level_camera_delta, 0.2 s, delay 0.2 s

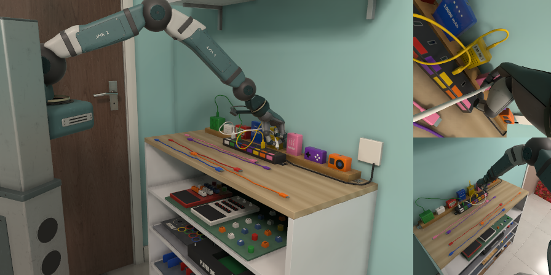R 247 321 1182, 20 95 -23, 81 -3 59, 2, tips 18 34 107, 19 57 108, 7 45 63. Base. Camera 376, 0 24 97, 100 -1 0

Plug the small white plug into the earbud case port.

R488477489503504499498t501507497i501494497m500500500 B500500500
